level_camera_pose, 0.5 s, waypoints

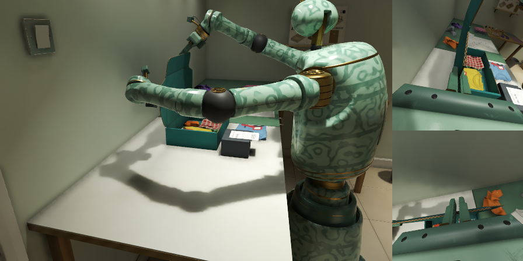R -65 120 1313, -68 71 18, 24 -2 97, 9. L -137 266 1026, 23 37 90, 97 1 -25, 2. Base. Camera 1266, 0 37 93, 100 0 0
R484530578432571518524498597009 L466566506523537590597501475002 B500500500

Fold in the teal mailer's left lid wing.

R485530578432571518524498597009 L466567506523537590597501475000
